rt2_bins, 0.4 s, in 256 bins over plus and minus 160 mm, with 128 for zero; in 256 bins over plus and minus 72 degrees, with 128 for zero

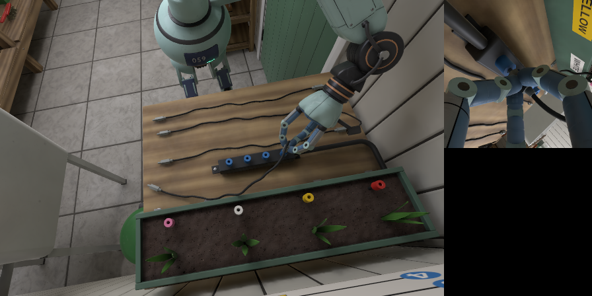R 576 119 853, 27 -63 -72, 21 -69 69, 1, tips 0 -4 141, 11 2 144, -11 2 144. Base. Camera 747 -68 1353, -40 4 -92, 28 96 -8

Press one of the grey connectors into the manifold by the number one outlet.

0 128 128 120 128 128 128 232 128 128 128 128 128 128 128 128 128 128 128 128
